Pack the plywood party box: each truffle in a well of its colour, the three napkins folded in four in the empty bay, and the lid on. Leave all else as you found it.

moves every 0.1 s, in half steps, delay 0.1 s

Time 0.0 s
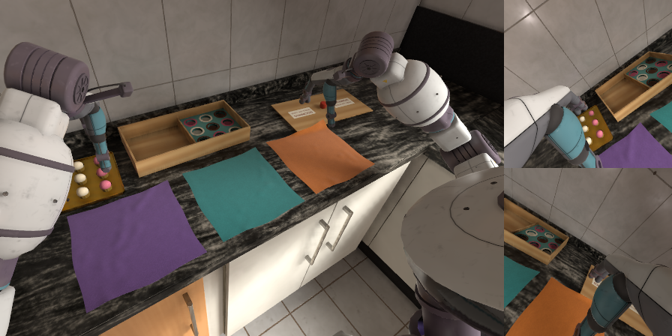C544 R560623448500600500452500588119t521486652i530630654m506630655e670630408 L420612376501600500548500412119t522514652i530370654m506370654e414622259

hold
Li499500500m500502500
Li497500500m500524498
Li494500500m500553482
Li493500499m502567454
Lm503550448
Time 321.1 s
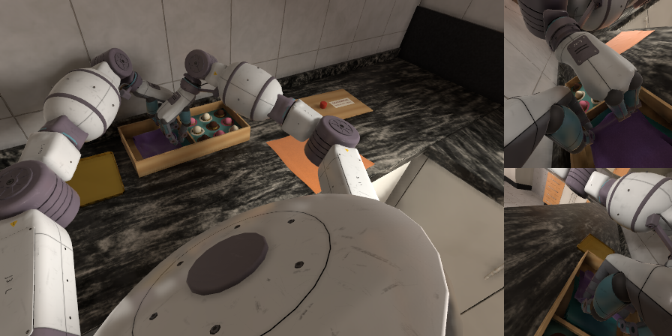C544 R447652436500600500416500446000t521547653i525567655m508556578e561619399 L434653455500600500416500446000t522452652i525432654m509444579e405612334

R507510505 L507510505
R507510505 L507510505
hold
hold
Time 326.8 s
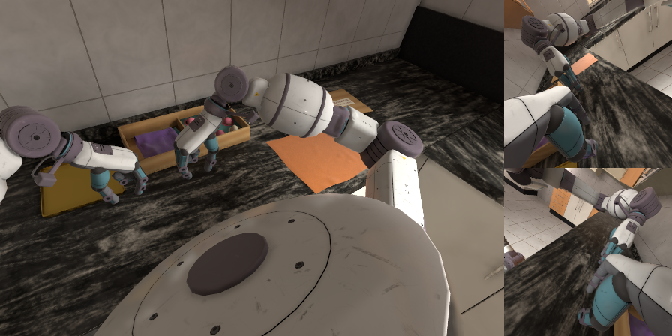C544 R472641388500600501416500445022t521529653i522587655m509555593e598616392 L431642363500600501417501445021t521471653i522413655m508446593e347614260

R508506480 L497506464
R504504491 L498504482
hold
hold
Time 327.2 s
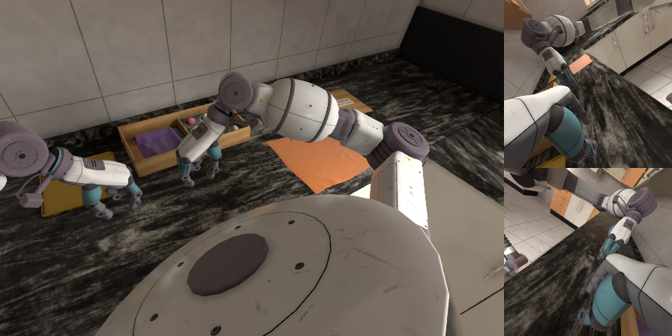C544 R474642383500600500416500445022t521529653i522587655m509555593e601616391 L430643355500600501417501445021t521471653i522413655m508446593e345614252

hold
hold
B500499500
B499497500
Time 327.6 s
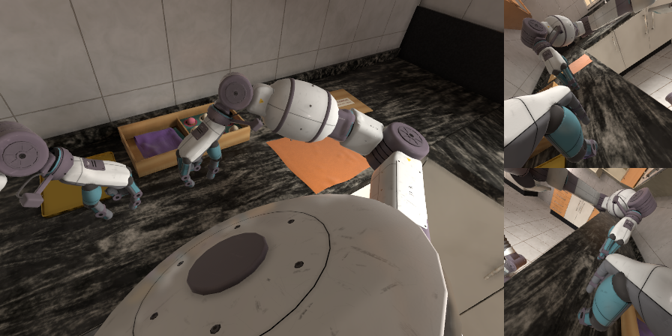C544 R474642383500600500416500445022t521529653i522587655m509555593e601616391 L430643355500600500416500445021t521471653i522413655m508446593e345614252

R500500500 B499494500
B499491500
B498489500
B498487500
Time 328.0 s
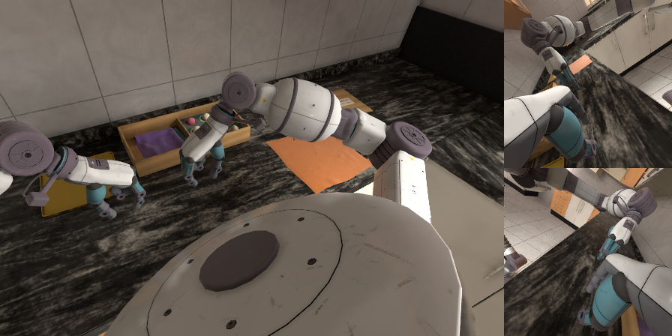C544 R476642384500600500416500445022t521529653i522587655m509555593e603616391 L433643356500600500416500445021t521471653i522413655m508446593e347614252

B498484500
B497482500
L500500502 B497480500
B497478499
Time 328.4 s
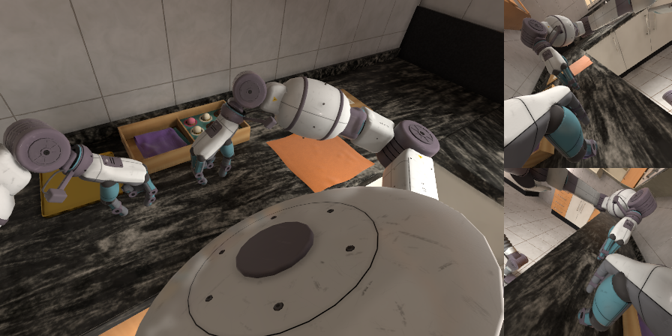C544 R483642386500600500416500445022t521529653i522587655m509555593e609616394 L439644358500600500416500445021t521471653i522413655m508446593e354614255

B496476499
B496474500
B496472500
B495470500
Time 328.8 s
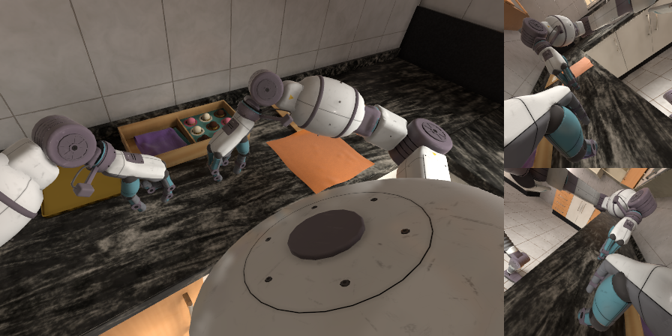C544 R493642390500600500416500445022t521529653i522587655m509555593e619616397 L449643362500600500416500445021t521471653i522413655m508446593e363614258

B495468500
B495467500
B495466499
B494464499
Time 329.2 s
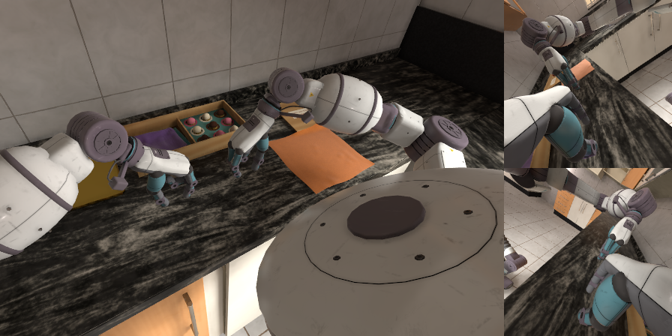C544 R506642395500600500416500445022t521529653i522587655m509555593e632616401 L463643367500600500416500445021t521471653i522413655m508446593e376614263

B494463500
B494462500
B494461500
L500500500 B494460500
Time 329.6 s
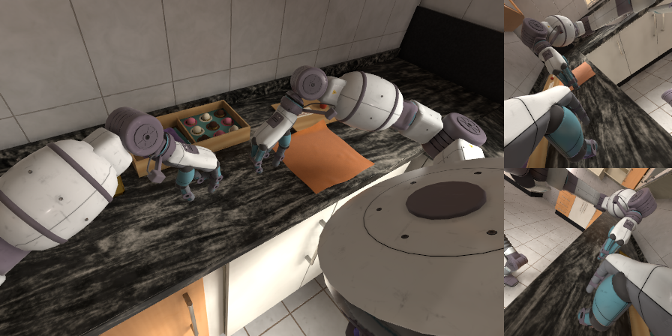C544 R522642400500600500416500445022t521529653i522587655m509555593e648616407 L478643372500600500416500445021t521471653i522413655m508446593e391614269

B494460500
B494460499
B494460499
B494459500
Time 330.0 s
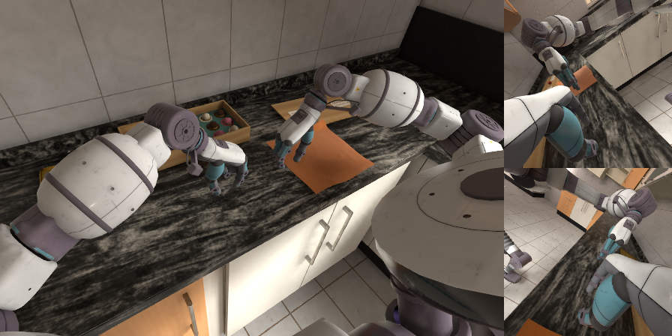C544 R539642406500600500416500445022t521529653i522587655m509555593e664616412 L495643378500600500416500445021t521471653i522413655m508446593e408614275

B494459500
B494459500
B494460499
B494460499
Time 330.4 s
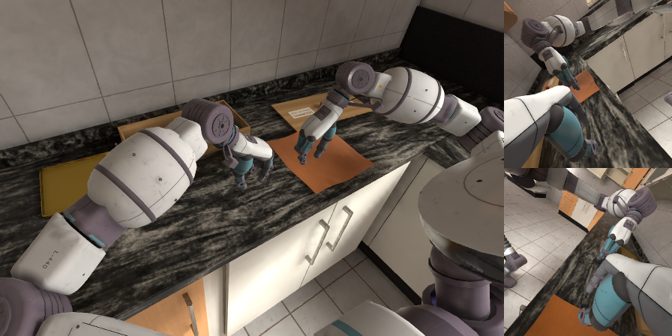C544 R555642412500600500416500445022t521529653i522587655m509555593e681616418 L512643384500600500416500445021t521471653i522413655m508446593e424614281

B494461500
B494462500
B494463500
B494464499
